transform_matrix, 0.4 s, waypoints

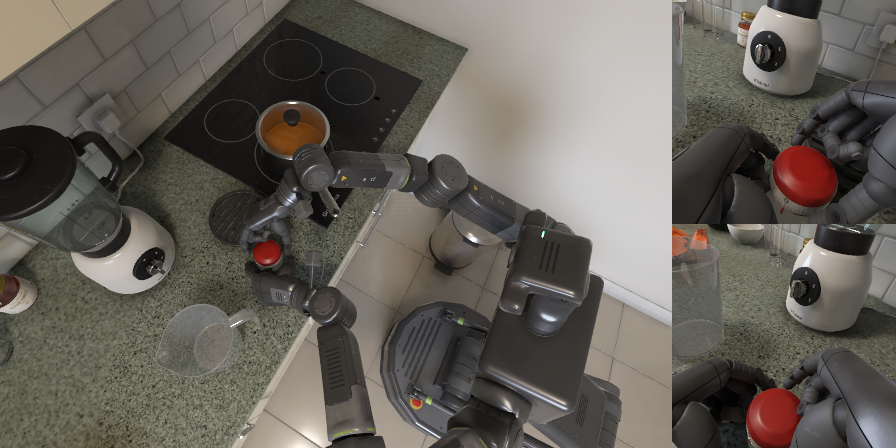R 677 148 54, -25 39 -88, 84 54 0, 47, tips 15 4 125, 15 89 126, 6 43 74, -10 40 66, -21 39 60. L 666 159 22, 52 -55 -66, -73 -68 -1, 50, tips 15 -3 124, 15 -91 126, 6 -44 74, -10 -40 66, -22 -39 60. Camera 452 322 775, 16 -39 -91, -87 -50 6
right matrix: -0.479 0.840 -0.254 0.677 0.742 0.542 0.394 0.148 0.469 0.000 -0.883 0.054; gripper: 0.047; thumb: 0.015 0.004 0.125; index: 0.015 0.089 0.126; middle: 0.006 0.043 0.074; ring: -0.010 0.040 0.066; little: -0.021 0.039 0.060
left matrix: 0.443 -0.730 0.521 0.666 -0.482 -0.684 -0.548 0.159 0.756 -0.008 -0.655 0.022; gripper: 0.050; thumb: 0.015 -0.003 0.124; index: 0.015 -0.091 0.126; middle: 0.006 -0.044 0.074; ring: -0.010 -0.040 0.066; little: -0.022 -0.039 0.060

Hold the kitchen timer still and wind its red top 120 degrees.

right matrix: -0.479 0.840 -0.255 0.676 0.742 0.542 0.394 0.148 0.469 0.000 -0.883 0.054; gripper: 0.023; thumb: 0.015 0.013 0.125; index: 0.015 0.076 0.126; middle: 0.006 0.043 0.075; little: -0.021 0.039 0.059
left gripper: 0.022; thumb: 0.015 -0.016 0.124; index: 0.015 -0.078 0.126; middle: 0.006 -0.044 0.073; ring: -0.010 -0.040 0.065; little: -0.021 -0.039 0.060
